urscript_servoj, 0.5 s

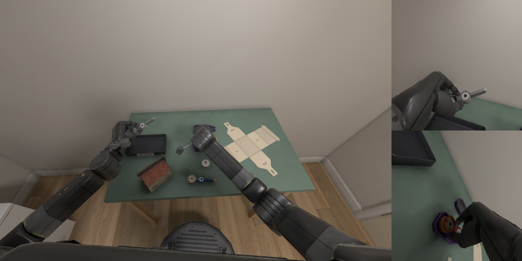R joints 29 2 -47 83 -9 -73 19, 513 -6 827, 15 -30 -94, 92 40 3, 3, tips 16 32 124, 16 55 125, 6 44 66, -10 42 58, -21 40 53. L joints -5 46 -19 118 -29 -38 117, 485 280 952, 72 -39 -57, -66 -62 -42, 2, tips 16 -32 124, 16 -56 126, 6 -44 66, -10 -42 58, -21 -41 53. Torso joints 366. Base. Head 3 50. Camera 69 7 1453, 64 4 -77, 6 -100 0
servoj([0.5129, 0.0301, -0.8116, 1.4544, -0.1532, -1.2717, 0.3299]) # right
rq_move(248) # right
set_thumb([0.016, 0.032, 0.124]) # right
set_index([0.016, 0.055, 0.125]) # right
set_middle([0.006, 0.044, 0.066]) # right
set_ring([-0.010, 0.042, 0.058]) # right
set_little([-0.021, 0.040, 0.053]) # right
servoj([-0.0863, 0.7944, -0.3372, 2.0512, -0.4975, -0.6634, 2.0506]) # left
rq_move(249) # left
set_thumb([0.016, -0.032, 0.124]) # left
set_index([0.016, -0.056, 0.126]) # left
set_middle([0.006, -0.044, 0.066]) # left
set_ring([-0.010, -0.042, 0.058]) # left
set_little([-0.021, -0.041, 0.053]) # left
set_torso([0.366])
set_base([0.000, 0.000, 0.0000])
set_head([0.0573, 0.8765])

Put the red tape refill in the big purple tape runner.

servoj([0.5102, 0.0296, -0.8129, 1.4480, -0.1558, -1.2639, 0.3325]) # right
rq_move(250) # right
set_ring([-0.010, 0.042, 0.059]) # right
set_little([-0.021, 0.040, 0.054]) # right
rq_move(255) # left
set_thumb([0.016, -0.037, 0.123]) # left
set_index([0.017, -0.051, 0.125]) # left
